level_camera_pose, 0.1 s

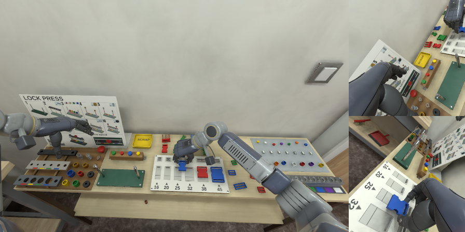R 37 624 341, 0 100 0, -100 0 4, 16, tips 16 25 124, 16 68 125, 7 45 63, -10 42 56, -22 42 51. L -347 437 310, 0 100 0, -54 0 -84, 96, tips 15 12 123, 21 -106 124, 4 -106 125, -13 -107 122, -28 -104 102. Base. Camera 1482, 0 70 71, 100 0 0
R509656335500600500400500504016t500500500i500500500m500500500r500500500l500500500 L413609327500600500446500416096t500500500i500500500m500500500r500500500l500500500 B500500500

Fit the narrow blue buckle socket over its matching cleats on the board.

R505659333500600500400500503001t501514497i502486496l501500500
